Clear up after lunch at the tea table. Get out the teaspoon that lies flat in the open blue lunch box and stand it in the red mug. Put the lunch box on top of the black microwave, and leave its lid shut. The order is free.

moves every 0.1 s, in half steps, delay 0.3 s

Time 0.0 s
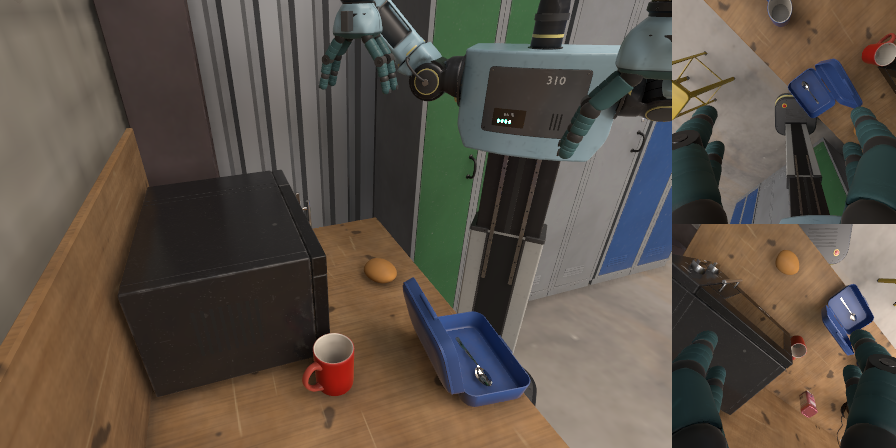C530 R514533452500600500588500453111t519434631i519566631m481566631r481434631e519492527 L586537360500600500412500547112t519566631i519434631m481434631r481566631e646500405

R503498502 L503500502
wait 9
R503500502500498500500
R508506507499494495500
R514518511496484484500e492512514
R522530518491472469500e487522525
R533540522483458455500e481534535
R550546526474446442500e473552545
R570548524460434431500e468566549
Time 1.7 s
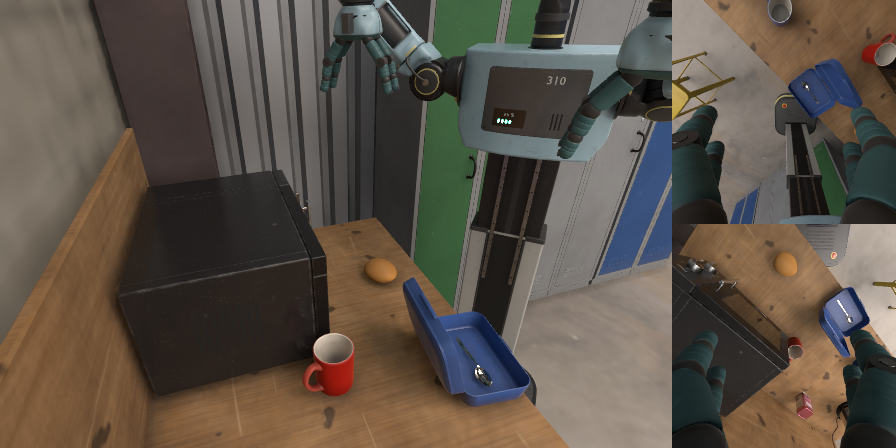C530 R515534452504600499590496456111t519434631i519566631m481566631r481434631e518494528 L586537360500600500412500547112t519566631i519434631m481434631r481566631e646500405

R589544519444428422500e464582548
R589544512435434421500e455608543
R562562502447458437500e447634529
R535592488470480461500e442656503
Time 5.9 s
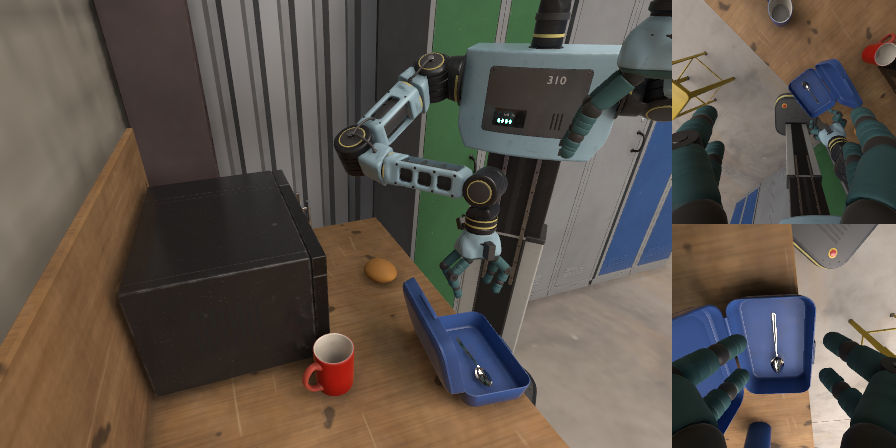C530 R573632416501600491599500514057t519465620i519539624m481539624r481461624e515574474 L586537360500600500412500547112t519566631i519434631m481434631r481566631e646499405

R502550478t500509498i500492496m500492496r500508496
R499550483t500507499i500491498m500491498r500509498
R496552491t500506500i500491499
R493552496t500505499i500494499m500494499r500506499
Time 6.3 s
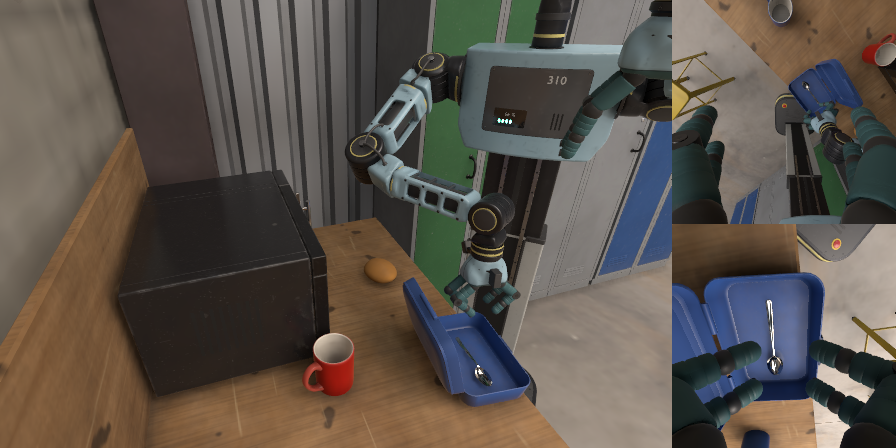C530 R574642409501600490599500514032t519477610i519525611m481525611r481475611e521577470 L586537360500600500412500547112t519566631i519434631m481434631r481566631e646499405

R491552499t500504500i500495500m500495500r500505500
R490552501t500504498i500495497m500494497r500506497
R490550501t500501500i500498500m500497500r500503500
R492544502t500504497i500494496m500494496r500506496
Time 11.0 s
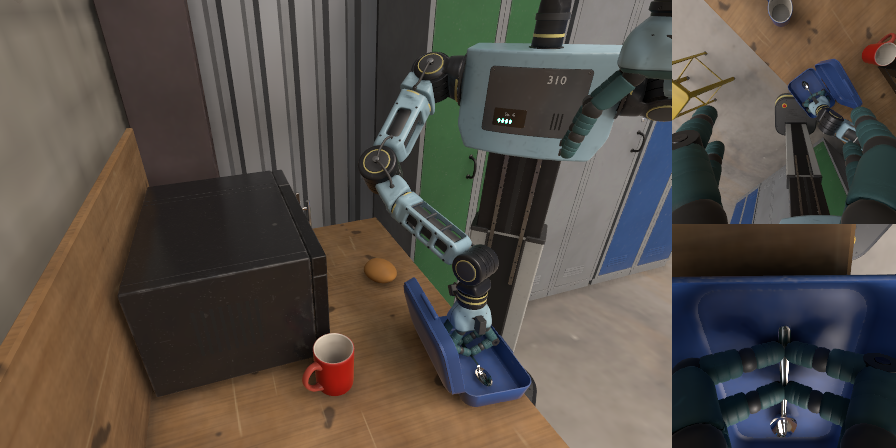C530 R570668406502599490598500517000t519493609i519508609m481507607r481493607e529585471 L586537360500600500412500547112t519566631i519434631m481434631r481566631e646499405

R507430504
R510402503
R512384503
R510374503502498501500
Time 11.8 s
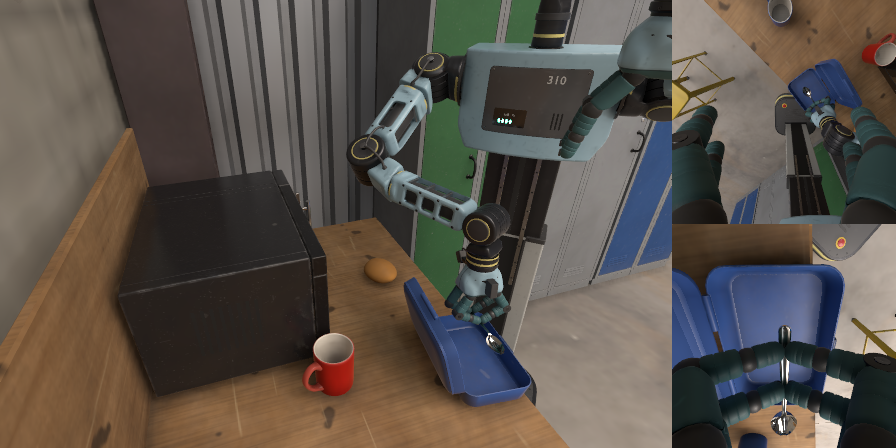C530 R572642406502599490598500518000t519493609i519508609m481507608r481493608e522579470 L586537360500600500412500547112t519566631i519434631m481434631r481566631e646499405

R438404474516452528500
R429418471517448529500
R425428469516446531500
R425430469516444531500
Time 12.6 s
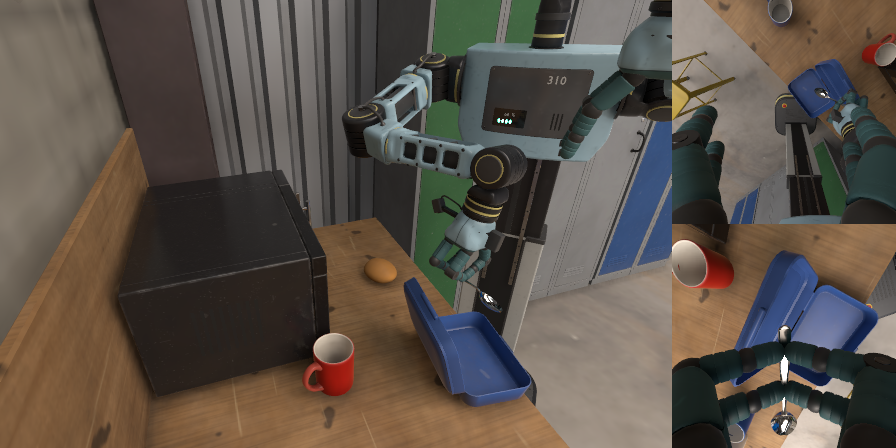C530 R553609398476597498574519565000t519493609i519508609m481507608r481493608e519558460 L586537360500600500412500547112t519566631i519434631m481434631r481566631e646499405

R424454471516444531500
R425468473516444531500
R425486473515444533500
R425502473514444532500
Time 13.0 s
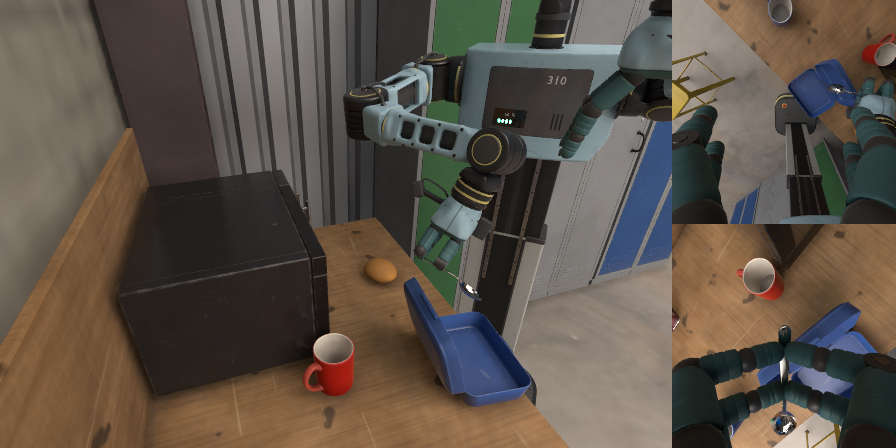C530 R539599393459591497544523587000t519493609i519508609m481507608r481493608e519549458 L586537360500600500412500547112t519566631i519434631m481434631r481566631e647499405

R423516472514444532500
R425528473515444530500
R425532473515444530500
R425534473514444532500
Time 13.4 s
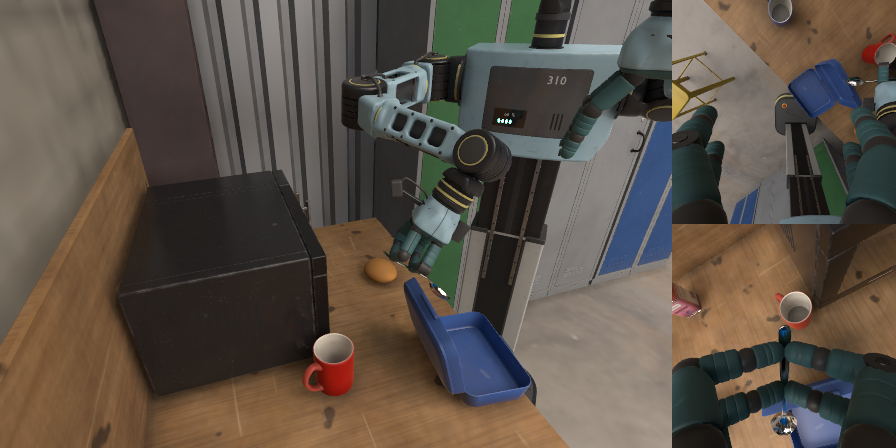C530 R525596387445583489509519598000t519493609i519508609m481507608r481493608e518544459 L586537360500600500412500547112t519566631i519434631m481434631r481566631e647499405

R425534473514444532500
R425536473514444532500
R425536473515444530500
R427534474515446530500
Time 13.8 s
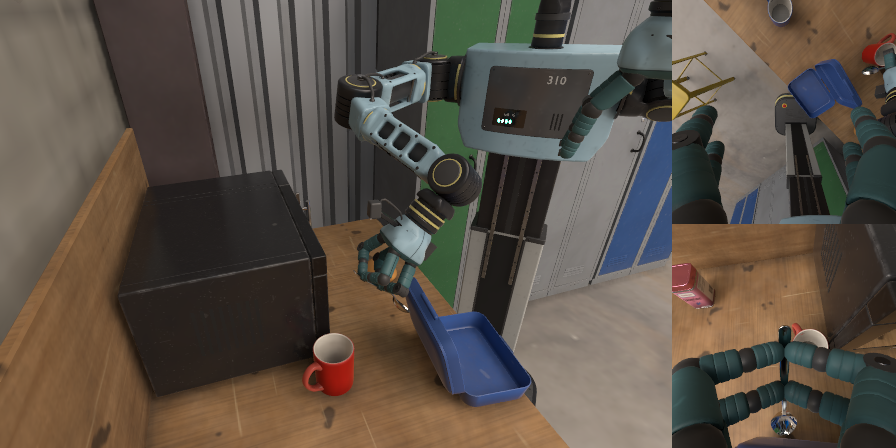C530 R512602382436573476474508596000t519493609i519508609m481507608r481493608e515544462 L586537360500600500412500547112t519566631i519434631m481434631r481566631e647499405

R436528478512454526500
R449524483509462520500
R470514491504476512500
R488508497501486505500
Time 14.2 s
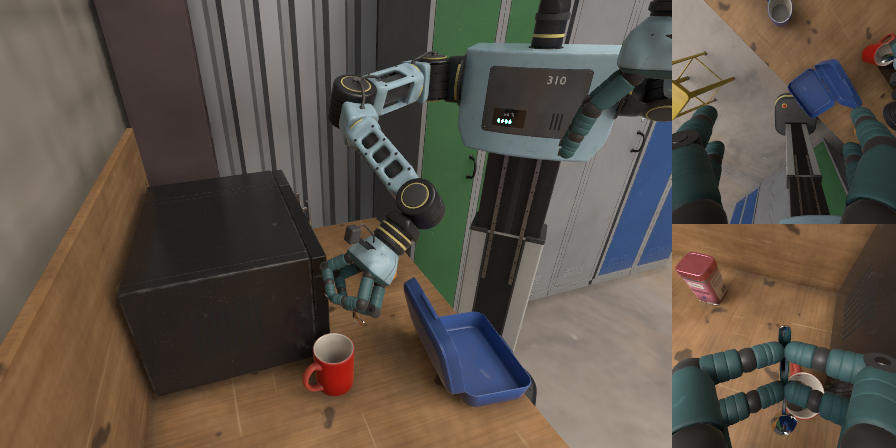C530 R498608376433564462444492583000t519493609i519508609m481507608r481493608e512545465 L586537360500600500412500547112t519566631i519434631m481434631r481566631e647499405

R499502502
hold
R503498502500500500500
hold
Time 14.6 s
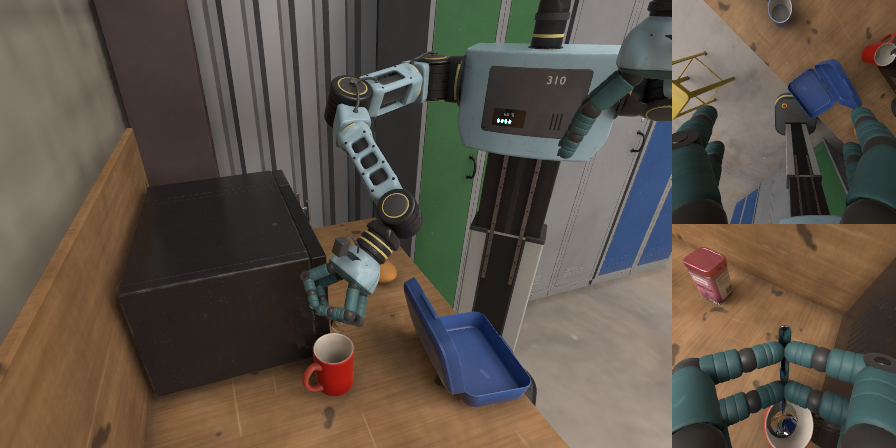C530 R493610374435561454434484574000t519493609i519508609m481507608r481493608e510546467 L586537360500600500412500547112t519566631i519434631m481434631r481566631e647499405

R502504504
R502528508
R503556514
R505580515
R505590515
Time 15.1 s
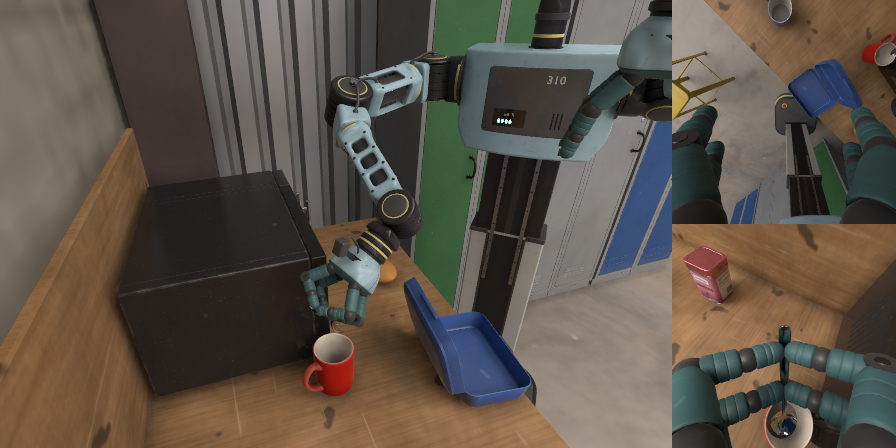C530 R493611374435561454434484573000t519493609i519508609m481507608r481493608e510546467 L586537360500600500412500547112t519566631i519434631m481434631r481566631e647499405

R507594511e526548483
R506590509
R506576506500500500500
R506558506
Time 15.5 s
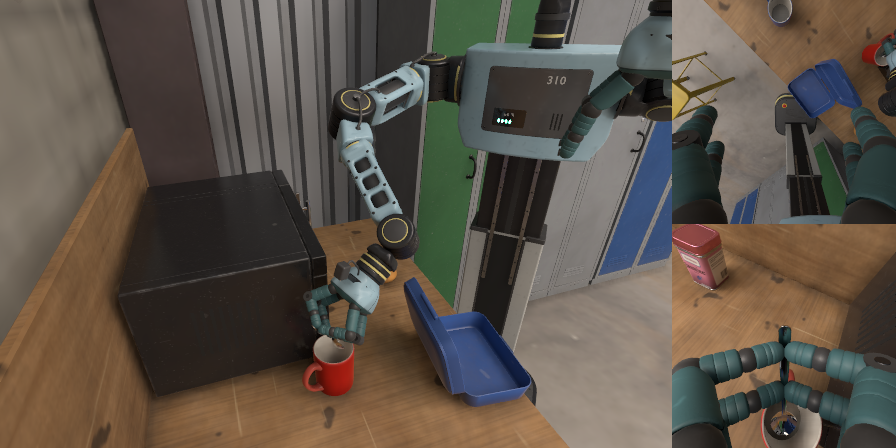C530 R493625376435561454434484574000t519493609i519508609m481507608r481493608e512552466 L586537360500600500412500547112t519566631i519434631m481434631r481566631e647499405

R507534504
R504514505
hold
hold
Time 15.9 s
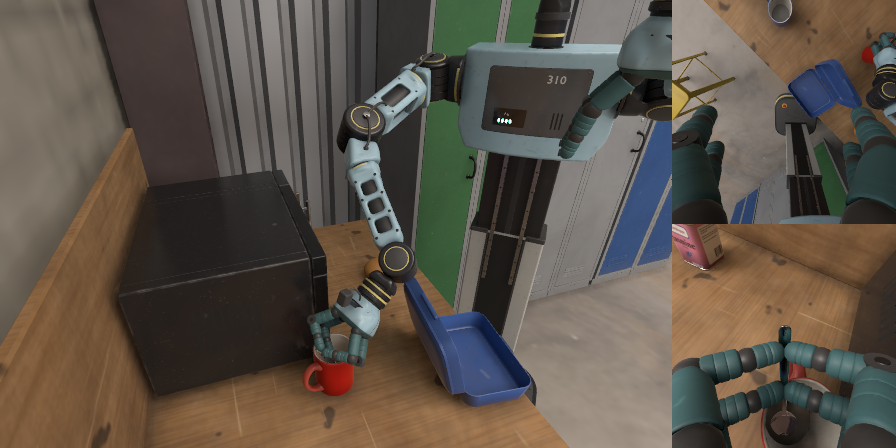C530 R494638377435561455434484574000t519493609i519508609m481507608r481493608e516560464 L586537360500600500412500547112t519566631i519434631m481434631r481566631e647499405

Rm500497498
R502496501t500499499i500499498m500500499r500499499
R502494501t500493500i500506500m500507501r500493501
R503492502t500489500i500510500m500511501r500488501
R513480506t500490501i500511501m500511501
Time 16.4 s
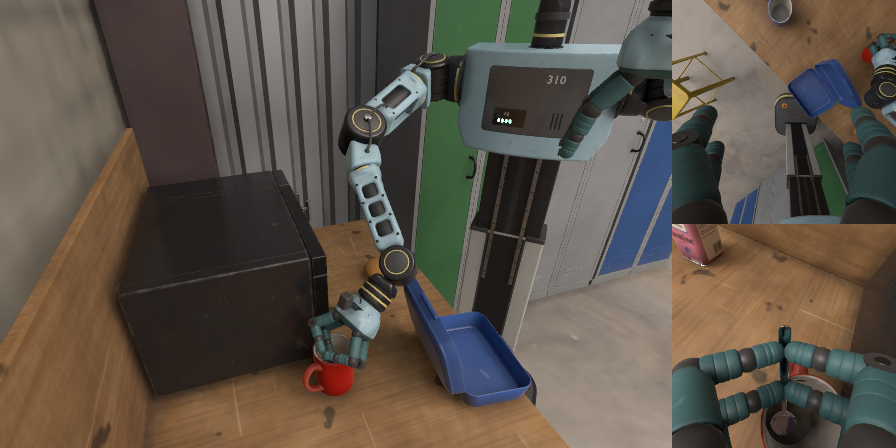C530 R494639377435561455434484574000t519493609i519508609m481507608r481493608e517561464 L586537360500600500412500547112t519566631i519434631m481434631r481566631e647499405

R526462507t500495501i500505501m500506501r500494501
R538432502t500489502i500511502m500512502r500488502
R545408499503498499500t500479513i500523515m500523515r500477515
R545390499514490499500t500479518i500520518m500520518r500480518
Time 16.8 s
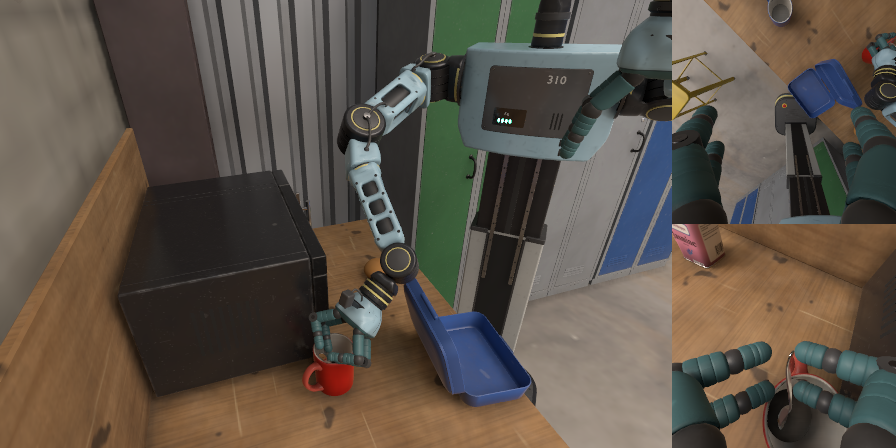C530 R495637377435561454434484574018t519483609i519517609m481516609r481483609e516560464 L586537360500600500412500547112t519566631i519434631m481434631r481566631e647499405

R543380503529480499500i500515515
R537382508543470498500t500494508i500510509m500510509r500490509
R534390513550464498500t500496503i500506504
R538404518553462497500
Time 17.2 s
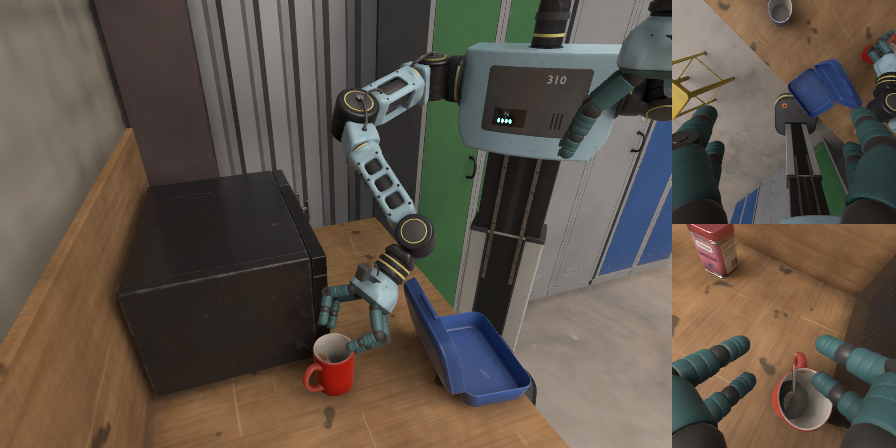C530 R502621377437563455432481571057t519463624i519536623m481536623r481464623e513552465 L586537360500600500412500547112t519566631i519434631m481434631r481566631e647499405

R548420522555460498500t500498501
R573448530553460497500e518450485
R598476536553462497500e527468474
R615502542549466497500e535482465
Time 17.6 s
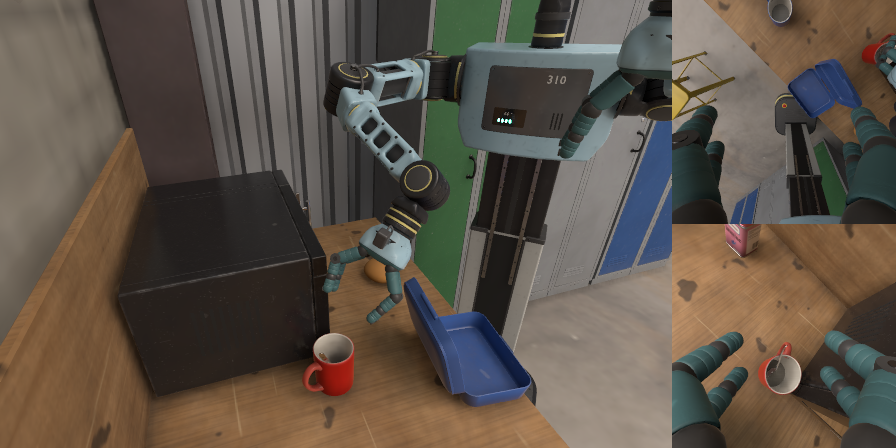C530 R509604380446575463419465547069t519457629i519543629m481543629r481457629e510539467 L586537360500600500412500547112t519566631i519434631m481434631r481566631e647499405

R621516543546468497500e543496456
R625526545543470498500e546506455
R621528543542470497500
R606524538537474497500
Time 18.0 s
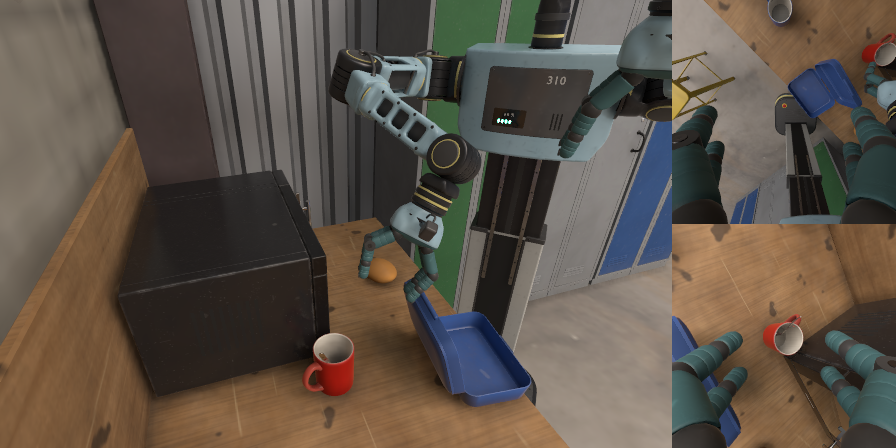C530 R525600386454585476411457516070t519457629i519543629m481543629r481457629e513532464 L586537360500600500412500547112t519566631i519434631m481434631r481566631e646499405

R586520531530480497500
R555512521520488498500
hold
R509500505503498499500
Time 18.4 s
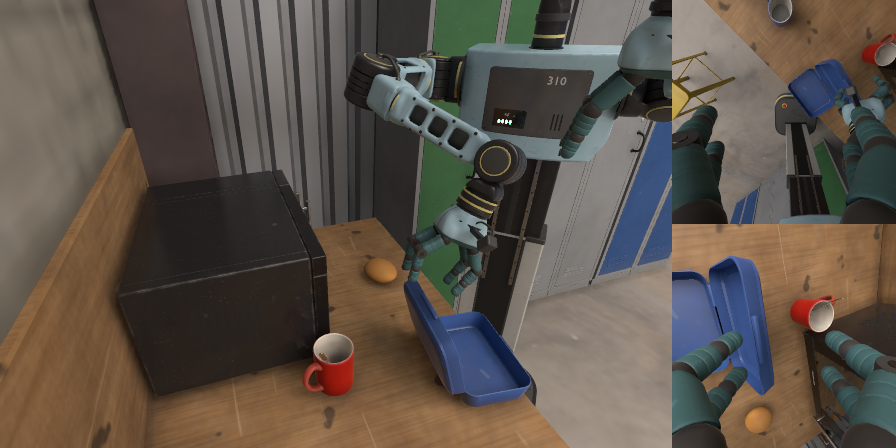C530 R545605393458590489410457490070t519457629i519543629m481543629r481457629e521533457 L586537360500600500412500547112t519566631i519434631m481434631r481566631e646500405

R501500503
hold
hold
hold
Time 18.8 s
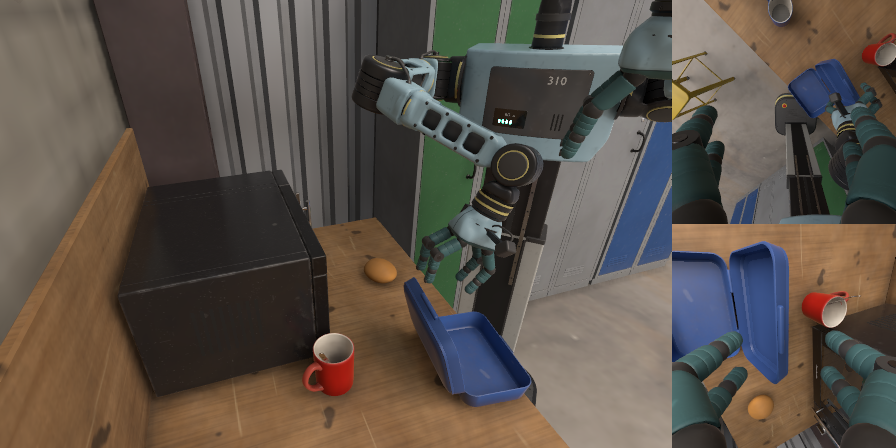C530 R550606394459591493411458484070t519457629i519543629m481543629r481457629e525534454 L586537360500600500412500547112t519566631i519434631m481434631r481566631e646500405

Rt500499500i500501500m500501500r500499500
Rt500493502i500507502m500507502r500493502
Rt500485503i500515503m500515503r500485503
Rt500483502i500520502m500520502r500480502
Rt500485500i500517500m500517500r500483500
Rt500490499
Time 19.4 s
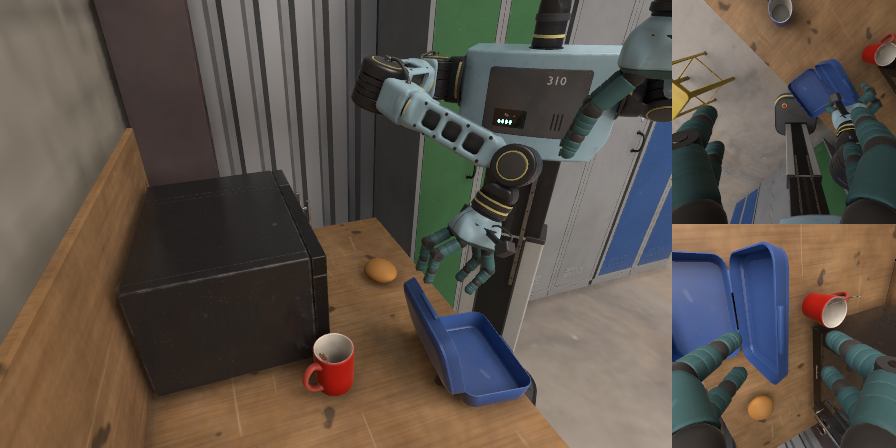C530 R550606394459591493411458484073t519455629i519544629m481544629r481455629e525534454 L586537360500600500412500547112t519566631i519434631m481434631r481566631e646500405

hold
Ri500502500m500502500
hold
R499506502t500513500i500487500m500488500r500512500
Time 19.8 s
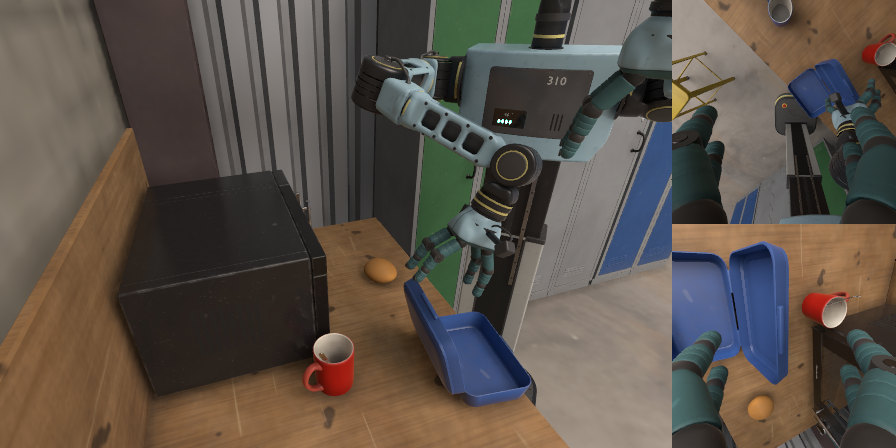C530 R550606394459591493411458484111t519436631i519564631m481564631r481436631e525534454 L586537360500600500412500547112t519566631i519434631m481434631r481566631e646500405

R495520501i500487500
R491534499t500512500i500488500r500512500
R488542500499498502500t500511500i500489500m500490500r500511500
R488546500t500505500i500495500m500490500r500510500
R486546501t500505500i500495500m500495500r500505500
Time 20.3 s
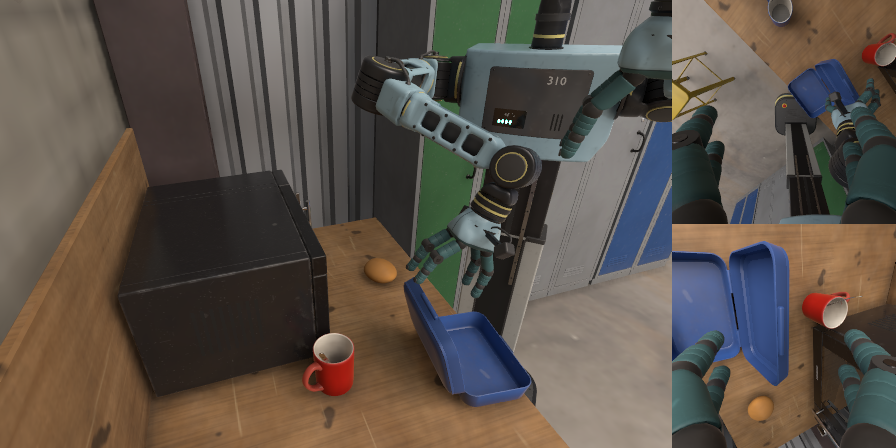C530 R550607394459591493411458484098t519443631i519558631m481558632r481442631e525535454 L586537360500600500412500547112t519566631i519434631m481434631r481566631e646500405

R486546501t500503500i500496500m500496500r500504500
R484544500t500503500i500495500m500496500r500504500
R482544499t500512500i500482500m500482500r500518500
R482544499t500505500i500491500m500491500r500504500
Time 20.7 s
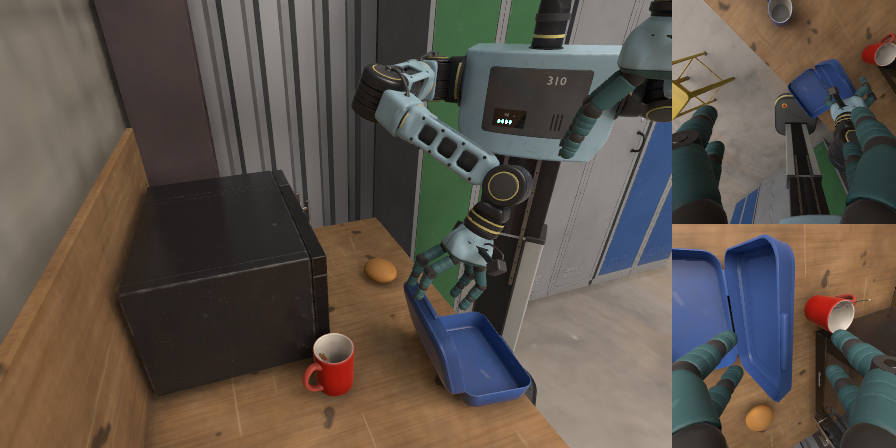C530 R547615394458591492411458483081t519452631i519549631m481548631r481453631e525539454 L586537360500600500412500547112t519566631i519434631m481434631r481566631e646500405

R482542499t500505500i500496500m500496500r500504500
R484540500t500506500i500492499m500492499r500509499
R486530501t500517497i500477495m500477495r500525495
R492518502t500504499i500493499m500493499r500506499
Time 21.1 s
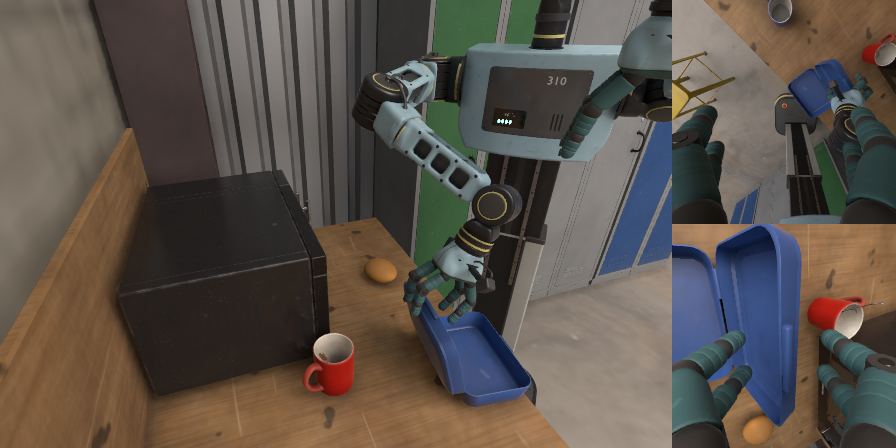C530 R544623393458591493411458483060t519461631i519538632m481537632r481463632e525543454 L586537360500600500412500547112t519566631i519434631m481434631r481566631e646500405

Rt500497500i500506500m500506500r500494500
hold
Rt500495501i500510501
hold
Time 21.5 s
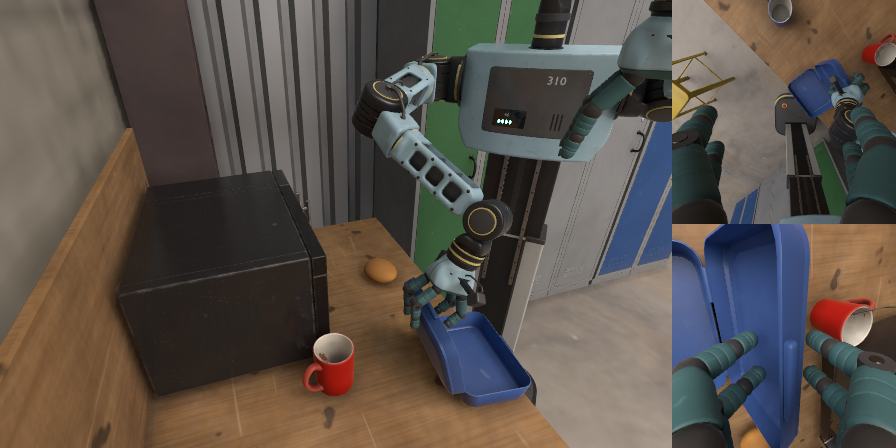C530 R542629393458591492411458483036t519472630i519524629m481524629r481477629e525546454 L586537360500600500412500547112t519566631i519434631m481434631r481566631e646500405

Rt500505500i500495500m500495500r500505500
R503498502t500505500i500495500m500495500r500505500
R505498503498500499500t500509500i500492500m500492500r500508500
Rt500506499i500491499m500491499r500509499
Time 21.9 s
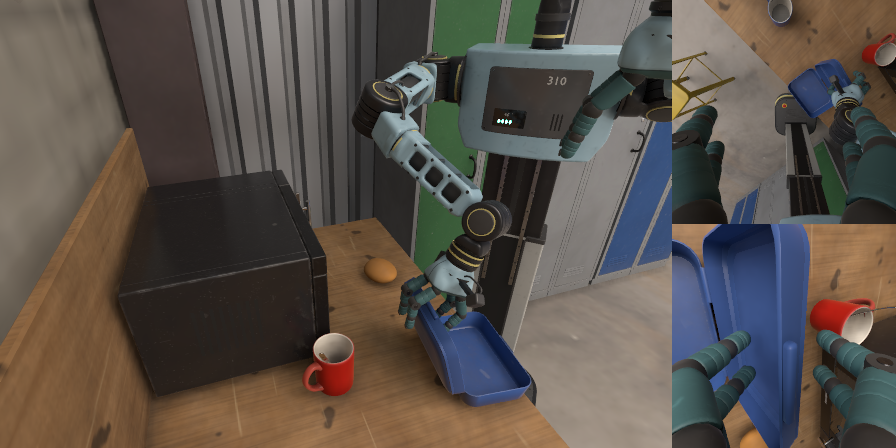C530 R541629393458591492411458483056t519463631i519536631m481536631r481464631e525546454 L586537360500600500412500547112t519566631i519434631m481434631r481566631e646500405

R505496503t500504500i500496500m500496500r500504500
R505494503t500508500i500491500m500491500r500508500
R505492503t500506499i500492498m500492498r500508498
R507492504t500503500i500497500m500497500r500503500
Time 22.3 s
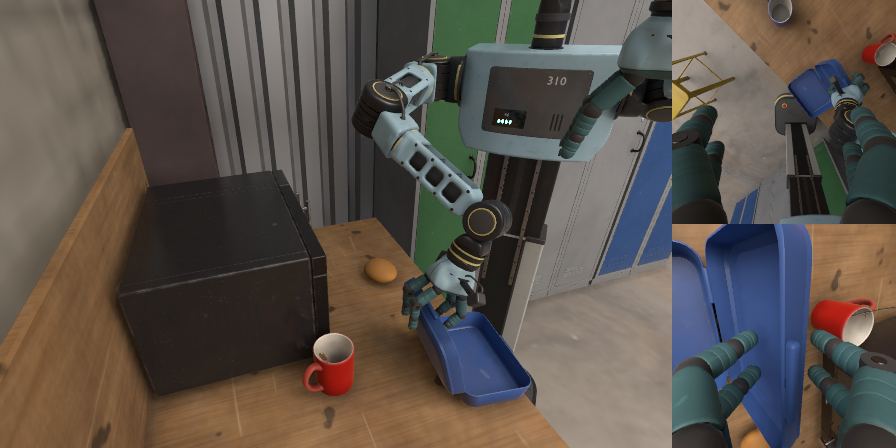C530 R542629393459591492411458483042t519471631i519530631m481529631r481471631e525546454 L586537360500600500412500547112t519566631i519434631m481434631r481566631e646500405

R507492504t500511500i500489500m500489500r500511500
Rt500507499i500490498m500490498r500509498
Rt500514495i500478492m500478492r500521492
Rt500520490i500470484m500470484r500530484
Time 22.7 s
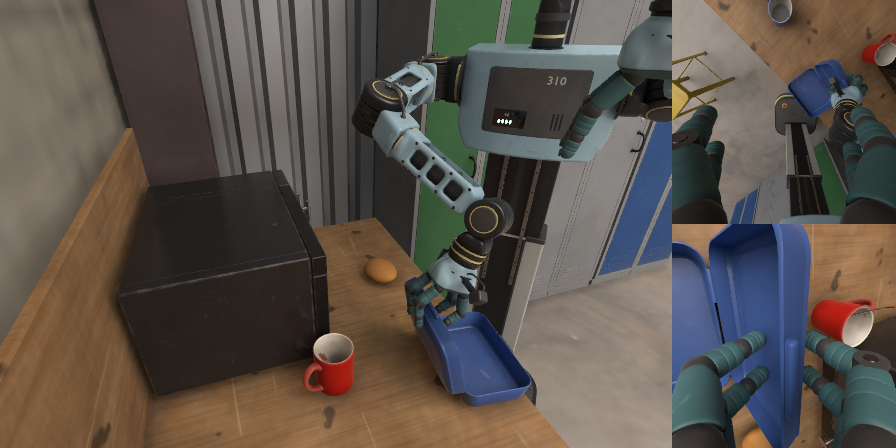C530 R543628393459591492411458484028t519478630i519522630m481522630r481478630e525546454 L586537360500600500412500547112t519566631i519434631m481434631r481566631e646500405

Rt500513495i500480491m500481491r500519491
Rt500513495i500480490m500480490r500522489
Ri500480489m500480489
Rm500479488
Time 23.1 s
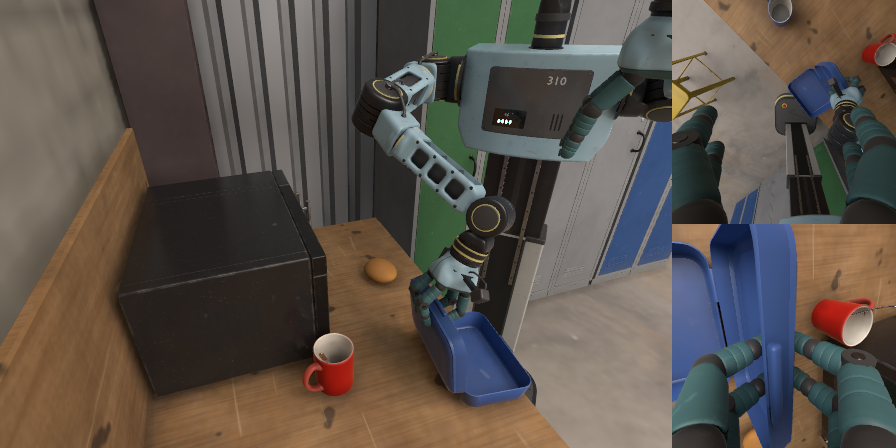C530 R543628393459591492411458484002t519490627i519508627m481508627r481490627e525545454 L586537360500600500412500547112t519566631i519434631m481434631r481566631e646500405

R501500503
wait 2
R522490506
R545478511501500503500
R564464513
R572452516
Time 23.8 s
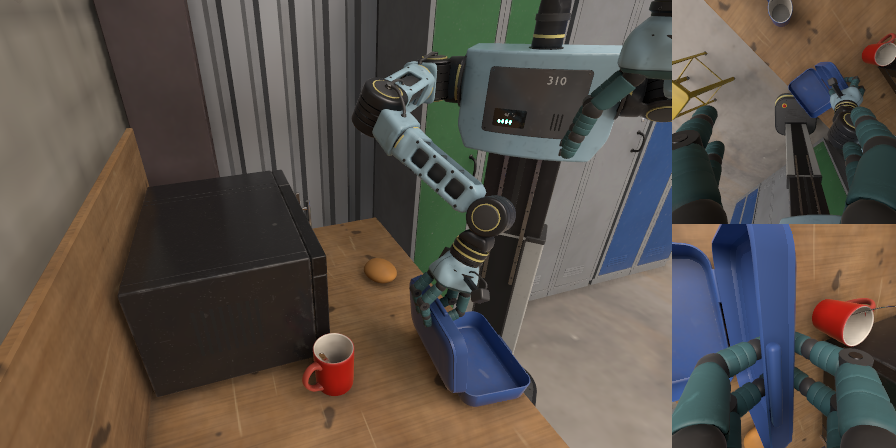C530 R544628393459591492411458484001t519491628i519508628m481508628r481492627e525545454 L586537360500600500412500547112t519566631i519434631m481434631r481566631e646500405

R568438515i500483490m500482489r500522487
R554424514
R536412515
R513402517502498501500
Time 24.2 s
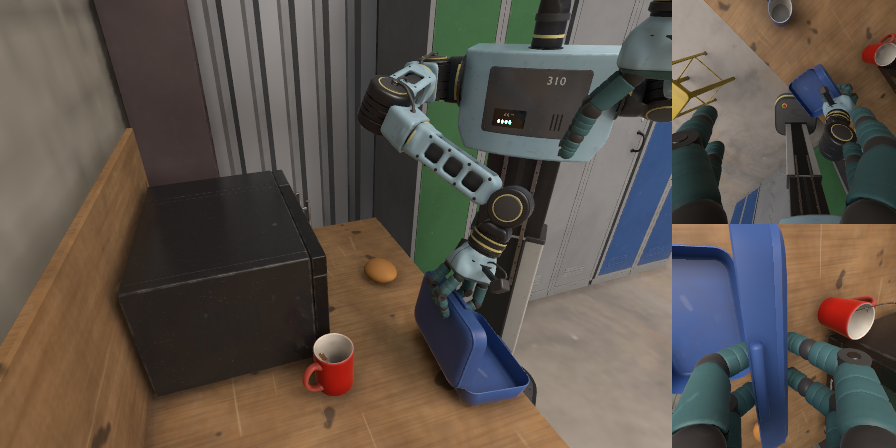C530 R553623395458590492411457484000t519491628i519506627m481506627r481491628e528543451 L586537360500600500412500547112t519566631i519434631m481434631r481566631e646500405

R476398521501498503500
R444396527501498503500
R423396531500498504500
R414396534
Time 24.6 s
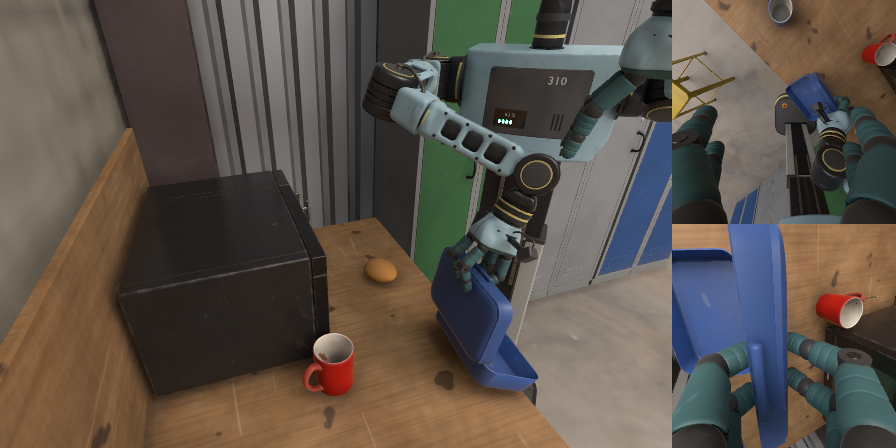C530 R560609397458590492411457483000t519491628i519506627m481506627r481491628e529536451 L587537360500600500412500547112t519566631i519434631m481434631r481566631e646500405

R412396533500498504500
R410398532
R411398531500498504500
R413398532501498505500
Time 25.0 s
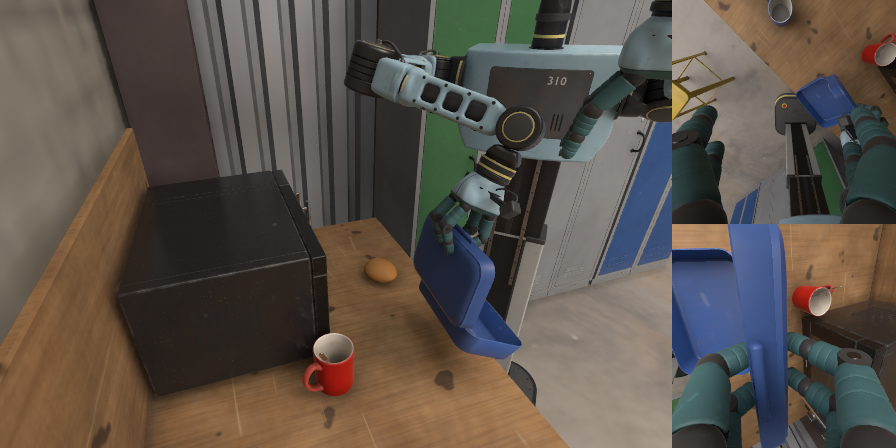C530 R549591401456589490413455482000t519491628i519506627m481506627r481491628e520526460 L586537360500600500412500547112t519566631i519434631m481434631r481566631e646500405

R412398533501498505500
R412398533500498504500
R412398533500498504500e476470567
R412398533500498504500i500483491m500482490r500523486
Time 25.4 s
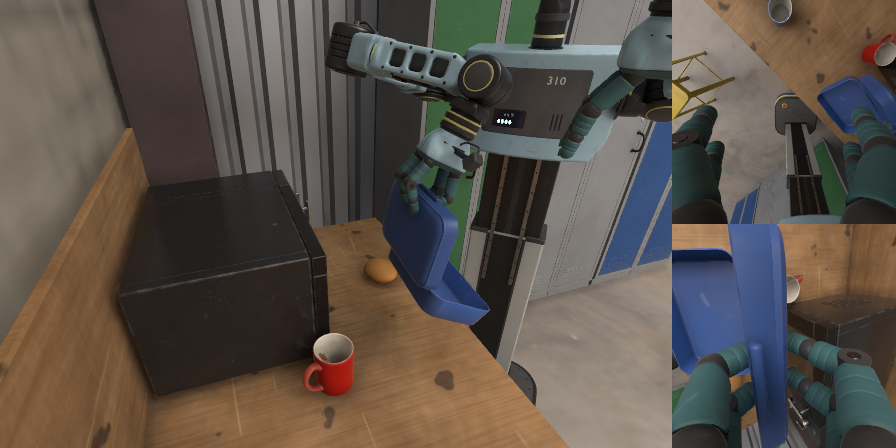C530 R533574406454588489414453481000t519491628i519506627m481506627r481491628e511519472 L586537360500600500412500547112t519566631i519434631m481434631r481566631e646500405

R413398532500498504500
R413400532500498504500
R412404533500498504500e494476552
R407408535499498506500e497474552
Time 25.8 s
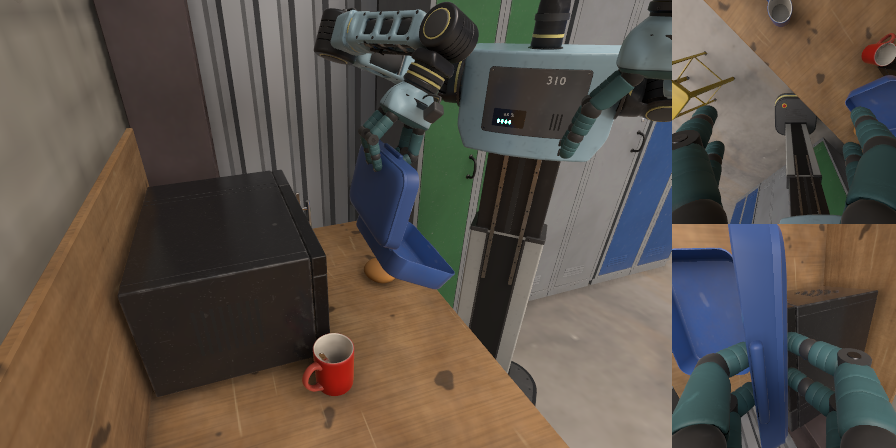C530 R518556412452587488415451480000t519491628i519506627m481506627r481491628e506514485 L586537360500600500412500547112t519566631i519434631m481434631r481566631e646499405

R400418538499498506500e496482549
R395430539499498506500e494494545
R388448542499496506500
R381462542
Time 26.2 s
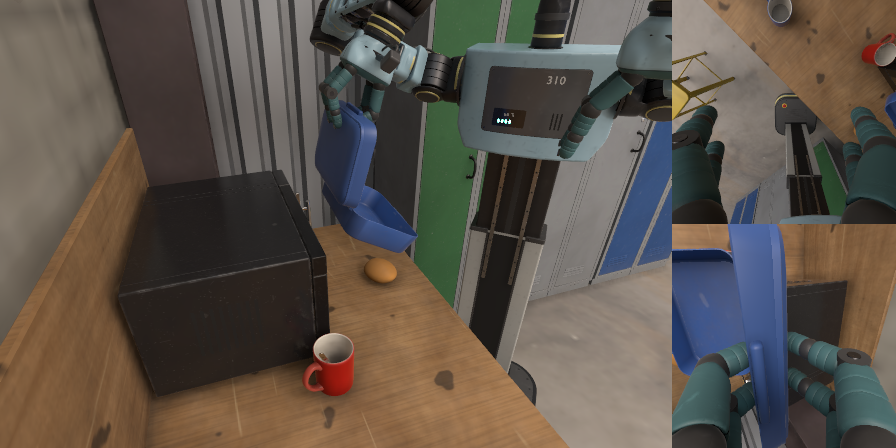C530 R502540417451586487417449479000t519490628i519506627m481506627r481491628e504511495 L586537360500600500412500547112t519566631i519434631m481434631r481566631e646499405

R377478545499498506500
R374490546500498507500
R377502545
R377508545499498506500
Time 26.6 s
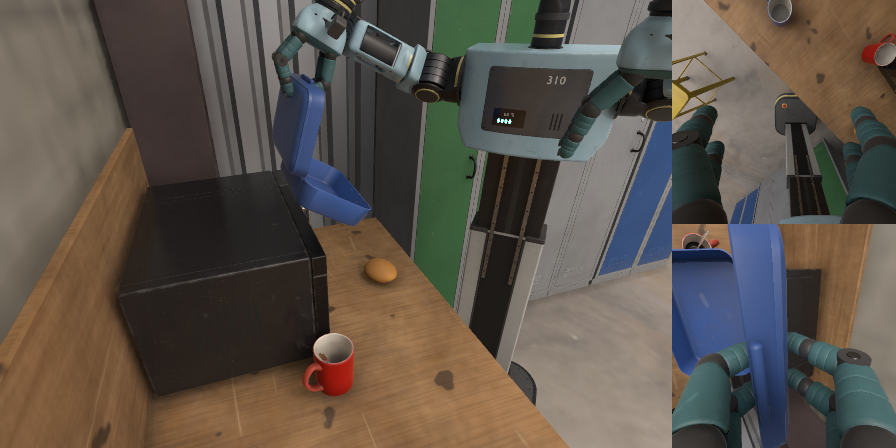C530 R482530424449585485419447477000t519490628i519506627m481506627r481491628e502511503 L586537360500600500412500547112t519566631i519434631m481434631r481566631e646499405

R383512544499498506500
R392518540499498506500
R421530530
R455538517
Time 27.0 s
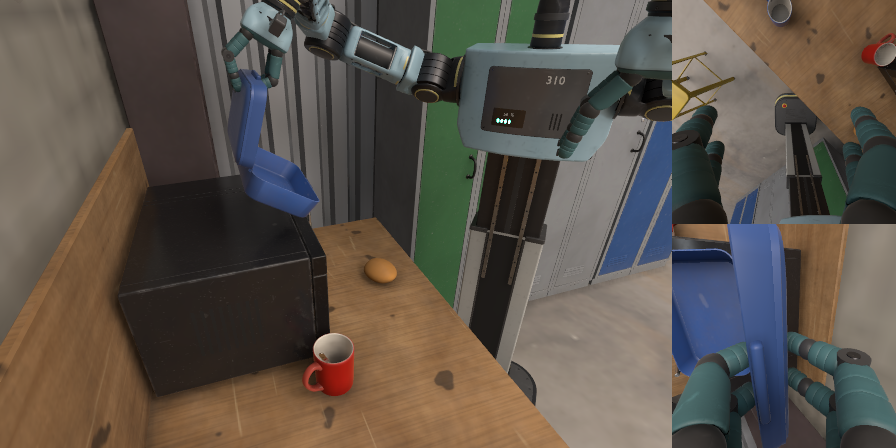C530 R459529431447583484420445476000t519490628i519506627m481506627r481491628e500516509 L586537360500600500412500547112t519566631i519434631m481434631r481566631e646499405

R484530507
Ri500484492r500524485
hold
R506498501
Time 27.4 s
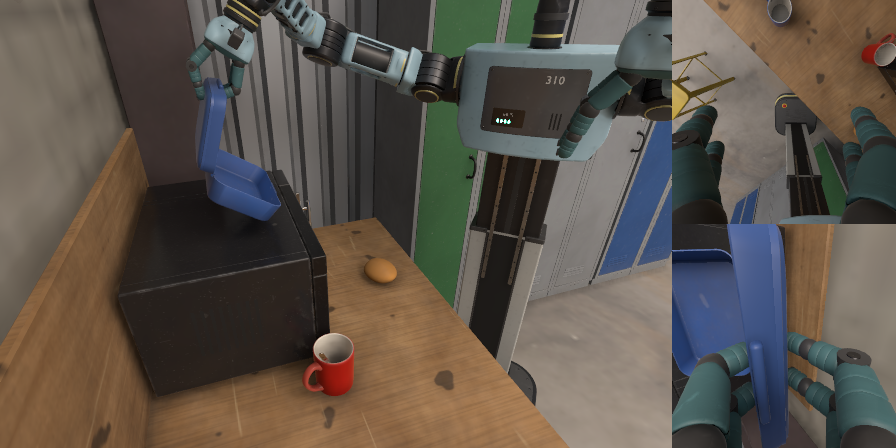C530 R443534437445582483422443476000t519490628i519506627m481506627r481491628e498520512 L586537360500600500412500547112t519566631i519434631m481434631r481566631e647499405

hold
hold
R505508503
R503518502
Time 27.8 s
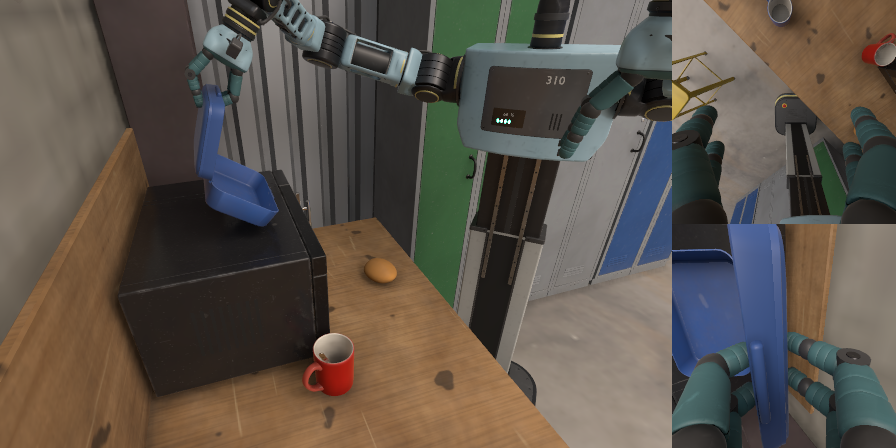C530 R443536437445582483422442476000t519490628i519506627m481507627r481491628e498521513 L586537360500600500412500547112t519566631i519434631m481434631r481566631e647499405

R497530501
R489536498
R475540494
R467544492
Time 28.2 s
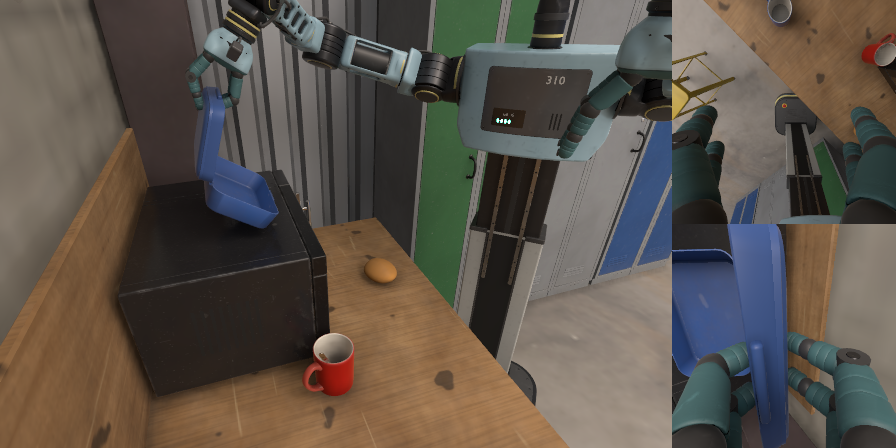C530 R443538437445582483422442476000t519490628i519506627m481507627r481491628e498522513 L586537360500600500412500547112t519566631i519434631m481434631r481566631e646499405

R464550490
R467552489500498500500
R473548491
R480544495
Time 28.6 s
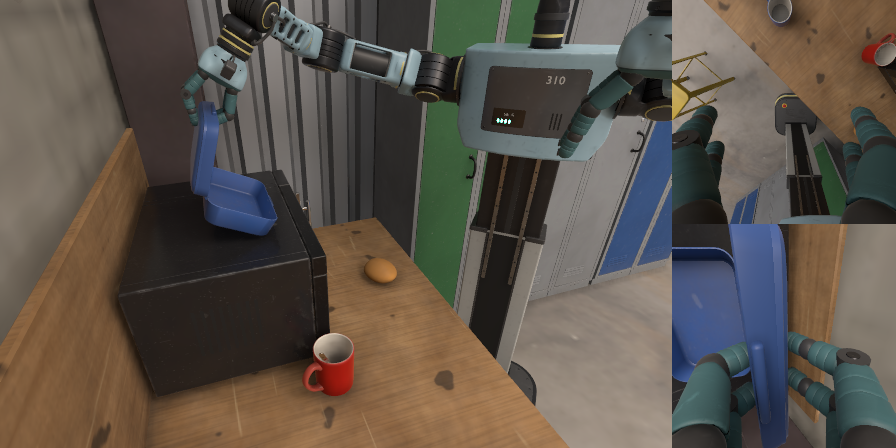C530 R438545436445582483422443476000t519491628i519506627m481507627r481491628e497524513 L586537360500600500412500547112t519566631i519434631m481434631r481566631e646499405

R493538500499500506500
R505532503496500514500
R519524507495500520500
R528514508494500522500
